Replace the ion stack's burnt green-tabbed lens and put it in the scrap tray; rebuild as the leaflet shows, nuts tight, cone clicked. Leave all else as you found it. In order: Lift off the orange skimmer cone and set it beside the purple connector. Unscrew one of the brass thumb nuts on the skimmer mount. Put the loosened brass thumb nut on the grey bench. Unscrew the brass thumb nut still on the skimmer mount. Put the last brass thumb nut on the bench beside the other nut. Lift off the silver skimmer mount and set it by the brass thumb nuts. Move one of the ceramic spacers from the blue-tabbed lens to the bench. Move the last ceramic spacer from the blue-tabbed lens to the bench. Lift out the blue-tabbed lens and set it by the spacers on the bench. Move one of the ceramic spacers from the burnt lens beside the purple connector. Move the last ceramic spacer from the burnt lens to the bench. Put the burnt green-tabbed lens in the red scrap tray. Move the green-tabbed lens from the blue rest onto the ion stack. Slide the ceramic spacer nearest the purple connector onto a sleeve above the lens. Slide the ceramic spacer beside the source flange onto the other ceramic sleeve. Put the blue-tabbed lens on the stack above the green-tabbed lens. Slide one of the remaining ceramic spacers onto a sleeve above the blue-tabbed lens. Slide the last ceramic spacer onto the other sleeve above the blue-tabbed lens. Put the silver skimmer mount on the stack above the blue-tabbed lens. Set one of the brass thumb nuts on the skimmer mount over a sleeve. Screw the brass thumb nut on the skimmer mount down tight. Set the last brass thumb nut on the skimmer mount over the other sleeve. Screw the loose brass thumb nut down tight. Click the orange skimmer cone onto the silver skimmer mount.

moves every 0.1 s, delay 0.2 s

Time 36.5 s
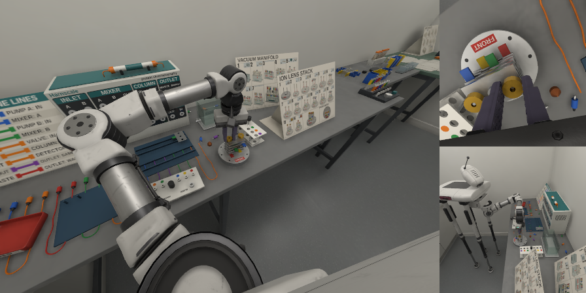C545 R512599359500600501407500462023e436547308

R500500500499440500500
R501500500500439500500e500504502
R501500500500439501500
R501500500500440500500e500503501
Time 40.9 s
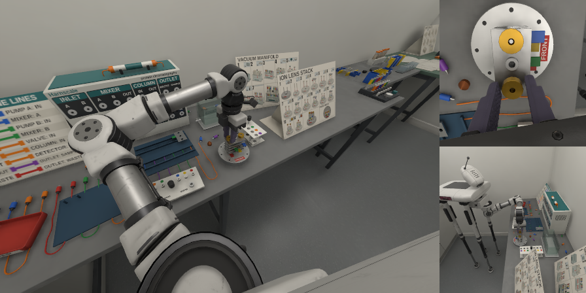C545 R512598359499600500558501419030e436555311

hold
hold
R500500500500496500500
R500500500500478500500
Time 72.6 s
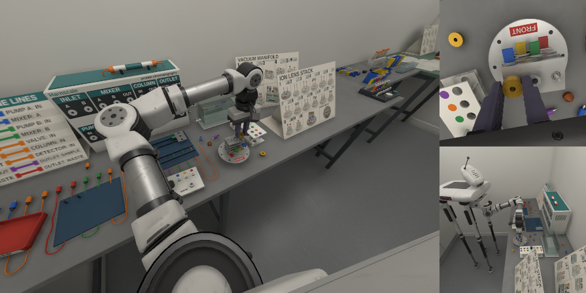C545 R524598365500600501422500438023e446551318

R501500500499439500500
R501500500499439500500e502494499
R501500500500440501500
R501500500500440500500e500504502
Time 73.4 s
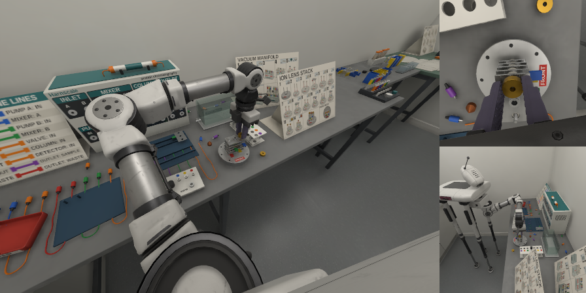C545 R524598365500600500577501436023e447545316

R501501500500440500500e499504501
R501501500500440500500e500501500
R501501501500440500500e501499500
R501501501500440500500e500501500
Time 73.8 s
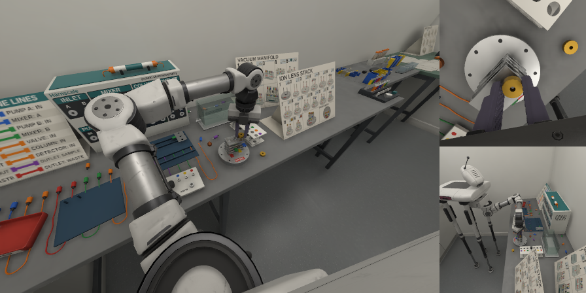C545 R524598365500600501600500504023e447546316

R500501500500439500500
R500501500500439500500e500504502
R500501500500440500500e500502501
R501501500499440500500
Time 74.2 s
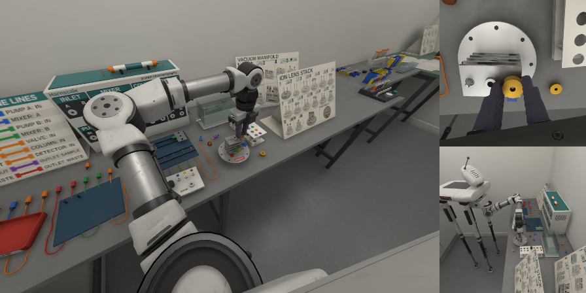C545 R524598365500600501564500577023e447544316

R501501500499440500500
R500501500500443500510
R500501500500463500507
R500501500499485500500
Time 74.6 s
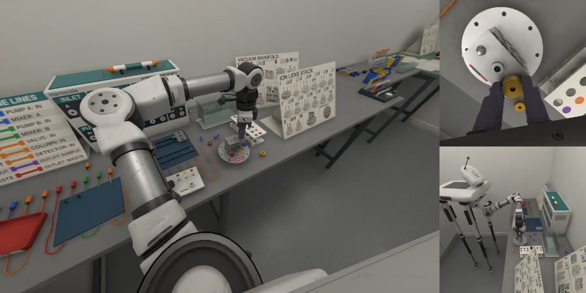C545 R524598365500600501480499598023e448540314

hold
R501501500500500500500
hold
R500500500500504500500
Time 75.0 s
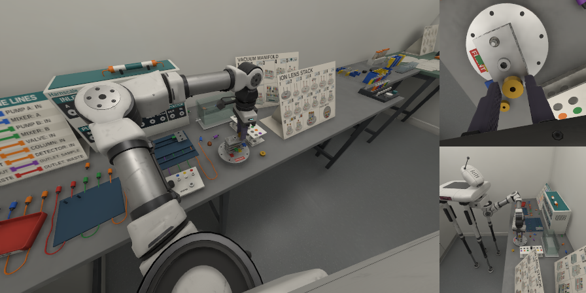C545 R524598365500600500474500597030e448539314

R499500500500523500500
R500500500500544500500e496517507
R500500500500556500500
R500500501500558500500
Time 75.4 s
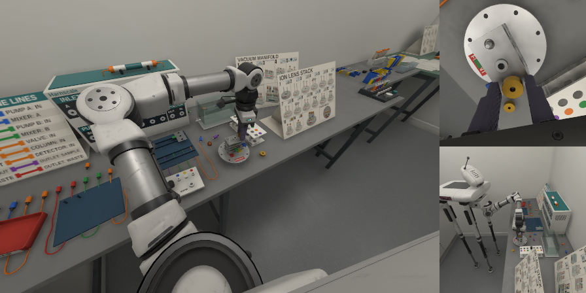C545 R524598365500600500503500600030e447542315

R499500501500558500500
R500500500500559500500
R500500500501559500500
R500500499501559500500e498518505
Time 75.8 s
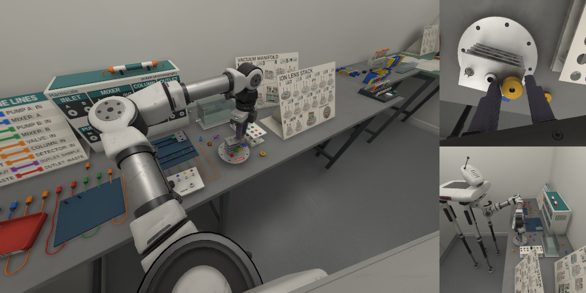C545 R524599365500600500581500558030e447549317

R500500500500558500500
R500500500500558500500
R500500501500558500500
R500500500500559500500e500500500
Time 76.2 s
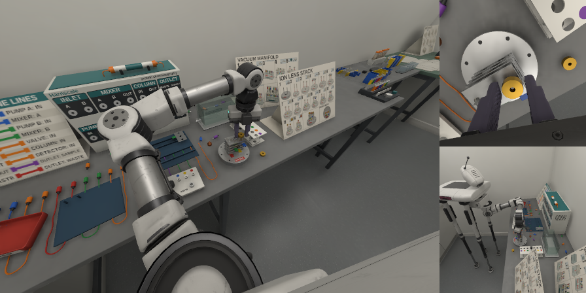C545 R524599365500600500600501492030e446555319

R500500500500559500500
R500500500500559500500
R500500499500559499500e500501500
R500500500500558500500e500494498
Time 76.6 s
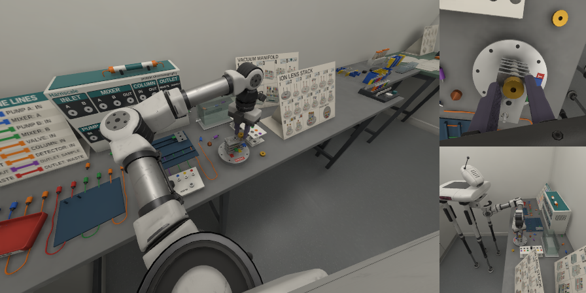C545 R524599365500600500562501421030e446557320

R500499500500558500500
R500500500500559500500e501504502
R500501500500559500500e500496499
R500500500500559500500
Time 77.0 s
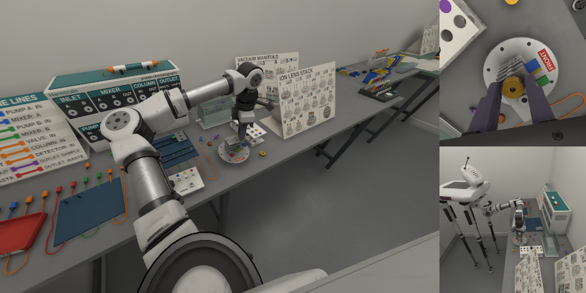C545 R524598365500600500485500401030e446557320

R500500500500558500500
R500501500500555499500e500498499
R500500501500536500500
R500499500500515500500
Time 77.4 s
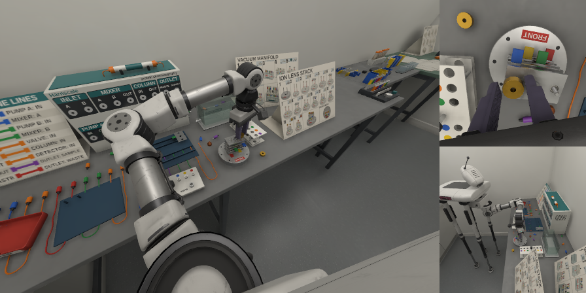C545 R524599365500600500419500441030e446556319

hold
R500501500500500500470
hold
hold
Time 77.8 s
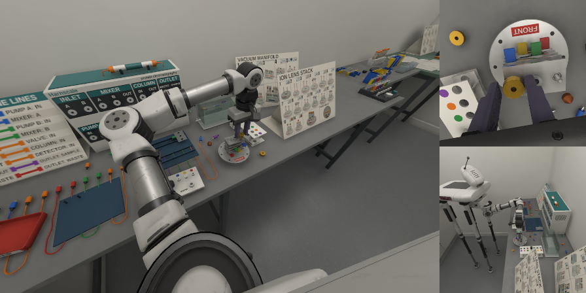C545 R524598365500600500412500453030e446555319

hold
hold
hold
hold
hold
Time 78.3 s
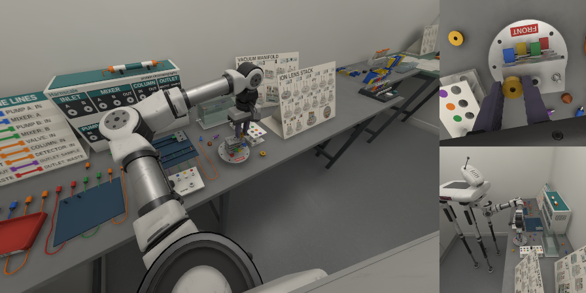C545 R524598365500600500412500453024e446555319

R500500500500477500500e500490497
R500500500500455500500
R500500500500442500500
R501500500500442500500
R501500500500441500500
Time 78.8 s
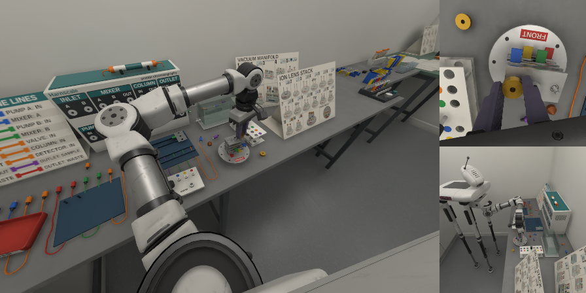C545 R524598365500600500445500417024e446550318

R501500500500441500500
R501500500500441500500e501493498
R500500500500442500500e500500500
R501500500500442500500e500500500
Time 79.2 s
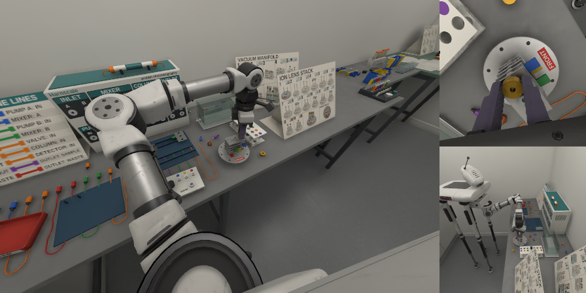C545 R524598365500600501523501403024e447545316

R501500500500441500500e500503501
R501500500499441500500
R501500500499441500500e501501501
R501500500500441500500e500501501
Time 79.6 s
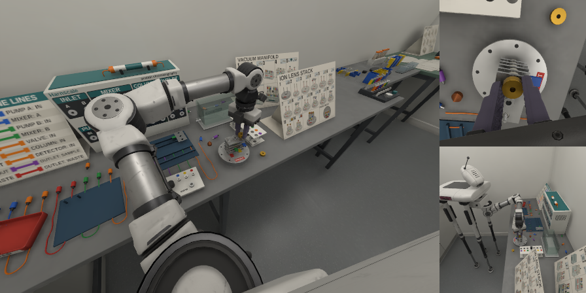C545 R524598365500600500586500450024e447545316

R501500500500442500500e499501500
R500500500500442500500e500503501
R500500500500441500500
R501500500500441500500e500501501
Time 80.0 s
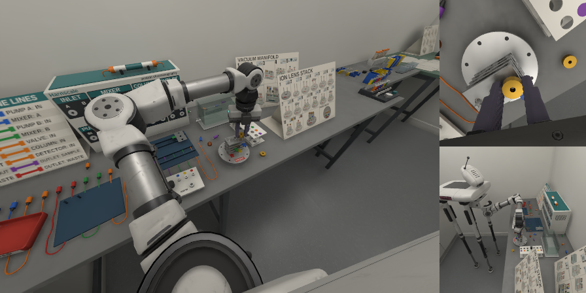C545 R524598365500600500593500538024e447545316

R501500500500441500500e500501501
R501501500499441500500
R500501500499441500500e501501501
R500501500500442500500e501501501
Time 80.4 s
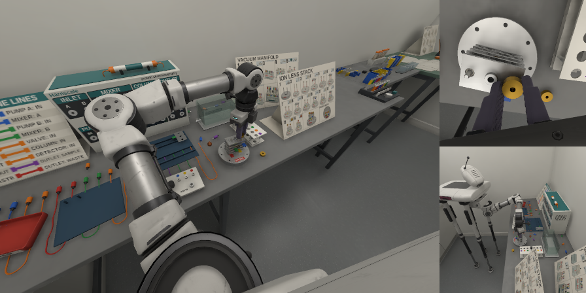C545 R524598365500600500545500589024e447544316

R500500500500445500500
R500499500500464500500
R500498500500485500500
R500498500
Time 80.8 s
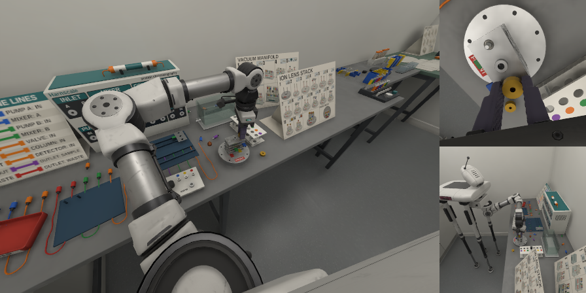C545 R524598365500600501475499597024e447543315

hold
hold
hold
R500497500
R500493500
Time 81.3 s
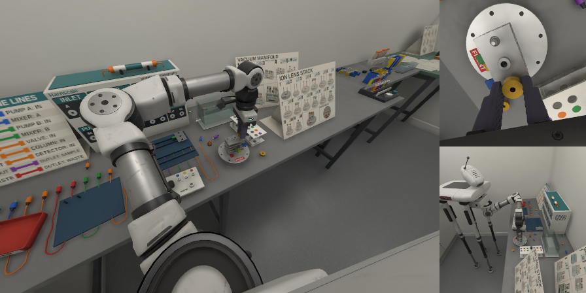C545 R524598365500600501474499597024e447542315

R500488500
R501485500500501500500
R509485500500507500500
R517487501500514500500
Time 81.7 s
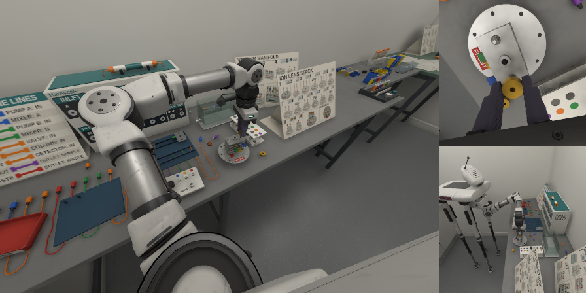C545 R524594365500600501475499597024e448540314

R525491501500518500500
R529496501500520500500
R532499500500520500500e523508517
R532500500500520500500
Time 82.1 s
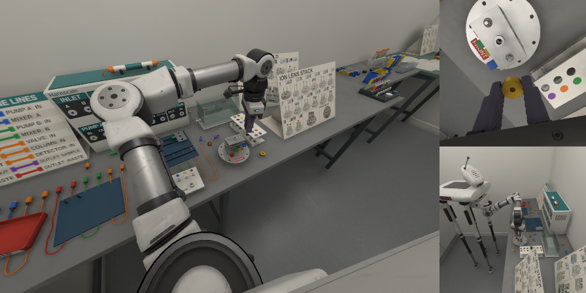C545 R533590365500600501497499600024e455540319

R531500501500520500500
R531501501500521500500
R530505500500521500500
R529509500500520500500
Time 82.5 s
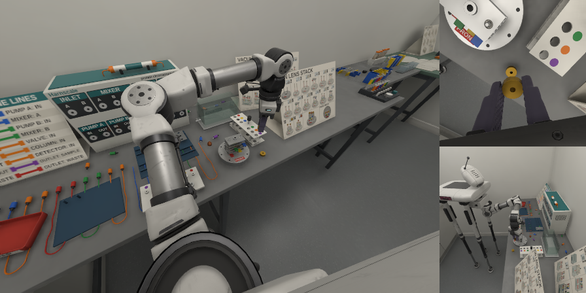C545 R548590365500600500529500596024e465543325

R526515501500520499500
R523519501500520499500
R518524500500520499500
R514527500501520500500
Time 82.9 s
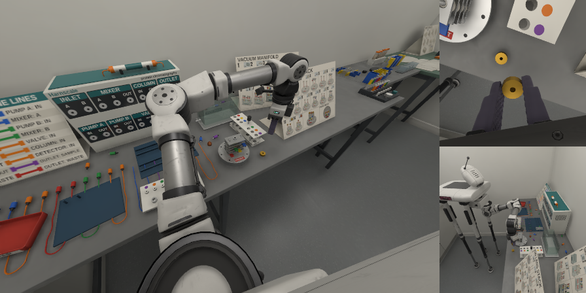C545 R557595365500600500552500585024e473547329

R509530500501520500500
R505530500500520500500
R502530500500520500500
R501531500500520500500
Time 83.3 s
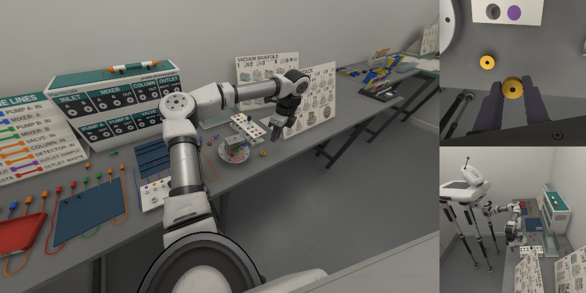C545 R561607365500600500574500568024e476554332

R500531500500514499500
R500529500500507499500
R500521500500503500500
R500513500
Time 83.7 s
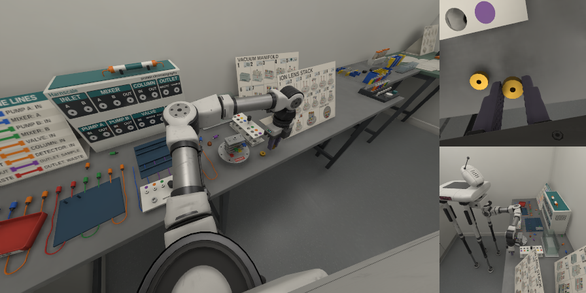C545 R561620365500600500586500551024e475561334

R500507500
R500505500500499500510
hold
hold
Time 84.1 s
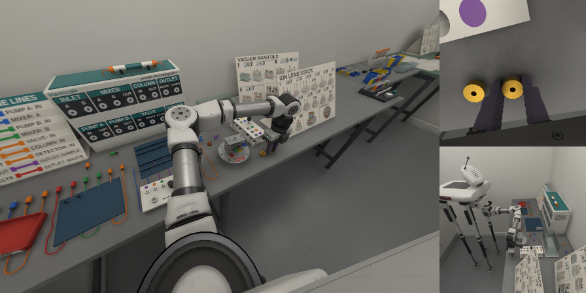C545 R561623365500600500586500551024e475562334

hold
hold
hold
R500493500
R500485500500500500540
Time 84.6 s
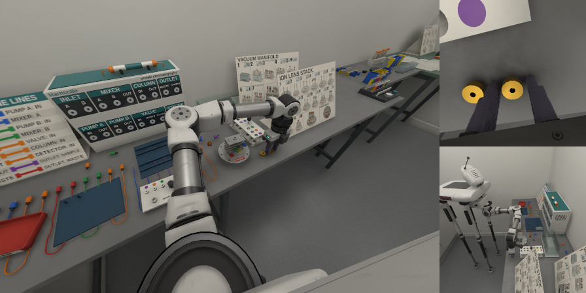C545 R561623365500600500586500551034e475563334

R499470500500501500540e500489498
R498458500500502500540
R495450500500503500540
R489448499500503500540
